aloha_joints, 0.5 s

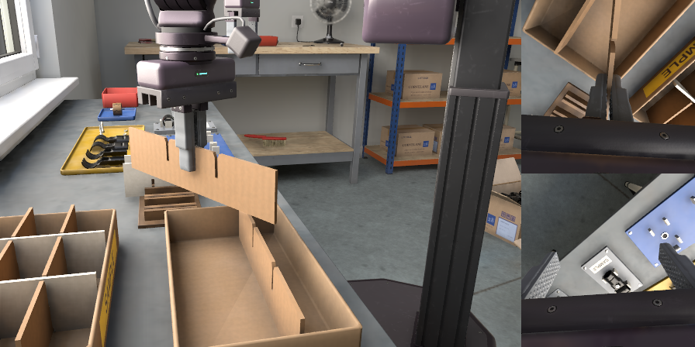R joints 144 -6 -137 102 -28 43 -161, 442 27 232, 0 0 -100, 0 100 0, 110. L joints 16 124 -64 96 -43 28 64, 217 656 134, 0 0 -100, 35 94 0, 3. Torso joints 685. Base. Camera -74 1130 298, 37 -88 -31, -92 -39 1
[0.276, 2.164, -1.109, 1.677, -0.748, 0.493, 1.112, 0.03, 2.506, -0.104, -2.393, 1.773, -0.489, 0.754, -2.810, 1.00, 0.685, 0.000, 0.000, 0.000]

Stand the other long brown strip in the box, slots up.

[0.195, 2.163, -1.251, 1.531, -0.574, 0.613, 0.662, 0.00, 2.506, -0.104, -2.394, 1.773, -0.489, 0.754, -2.810, 1.00, 0.685, 0.000, 0.000, 0.000]
